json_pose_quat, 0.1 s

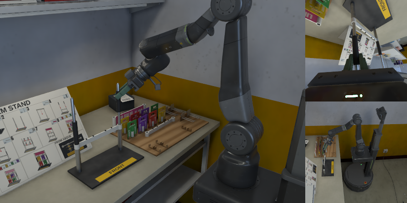R 565 89 273, 53 53 -67, -71 71 0, 18. Base. Camera -225 885 708, 56 -73 -38, -79 -61 1
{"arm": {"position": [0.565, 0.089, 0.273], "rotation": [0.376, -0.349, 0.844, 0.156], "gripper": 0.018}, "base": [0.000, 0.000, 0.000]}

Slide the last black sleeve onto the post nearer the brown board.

{"arm": {"position": [0.564, 0.089, 0.233], "rotation": [0.375, -0.349, 0.844, 0.156], "gripper": 0.000}}
